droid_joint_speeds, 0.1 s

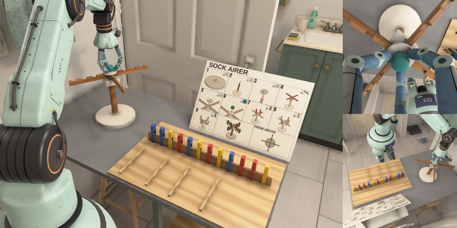R joints -4 41 64 0 71 140, 622 38 1072, 0 0 -100, -72 -69 0, 33, tips 0 -25 146, 23 11 147, -20 14 146. Torso joints 315. Base. Camera -402 -338 1540, 83 10 -55, 12 -99 0

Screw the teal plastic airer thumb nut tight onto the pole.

[0.00, 0.00, 0.00, 0.00, 0.00, 0.00, 0.68, 0.000, 0.000, 0.000, -0.010, 0.000, 0.003, 0.000, 0.000, 0.000, 0.000, 0.000, 0.000, 0.00]
